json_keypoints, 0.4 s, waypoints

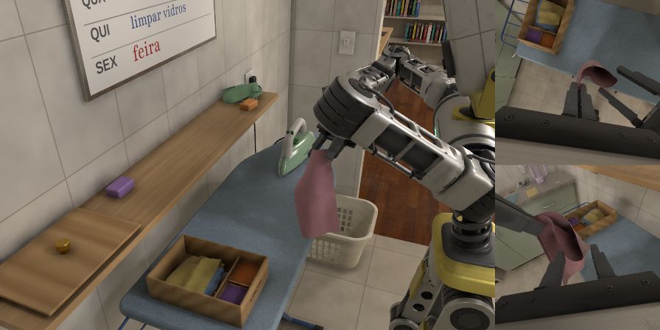R 377 -19 1126, 37 81 -46, 91 -41 0, 44. L 344 41 1171, 41 22 -89, 8 -98 -20, 2. Base. Camera 236 941 1653, 30 -81 -50, -94 -33 -2
{"right": {"points": [333.1, -116.2, 1181.0, 348.0, -5.8, 1126.1, 406.2, -32.1, 1126.1]}, "left": {"points": [295.1, 15.3, 1277.7, 344.8, 30.6, 1169.0, 343.1, 52.3, 1173.5]}, "base": [0.0, 0.0, 0.000]}

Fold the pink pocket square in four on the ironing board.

{"right": {"points": [332.4, -116.1, 1179.5, 351.2, -7.6, 1124.8, 400.3, -29.5, 1124.7]}, "left": {"points": [295.4, 14.5, 1277.7, 345.1, 29.4, 1168.9, 343.4, 52.0, 1173.6]}}
